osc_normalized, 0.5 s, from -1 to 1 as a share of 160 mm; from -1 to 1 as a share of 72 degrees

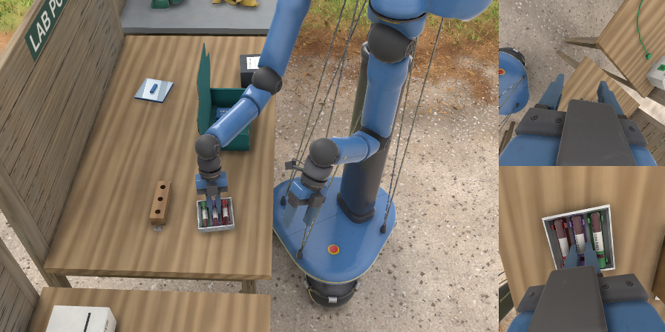R 556 100 23, 10 29 -95, 94 -33 0, 15. L 404 346 164, 40 16 -90, 91 -1 40, 66. Base. Camera 874 1061 1346, -28 -60 -75, -90 44 -2

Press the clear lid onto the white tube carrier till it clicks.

[-0.001, -0.004, -0.017, 0.021, -0.011, -0.001, 0.37, 0.000, 0.000, 0.000, 0.000, 0.000, 0.000, -0.40, 0.000, 0.000, 0.000]
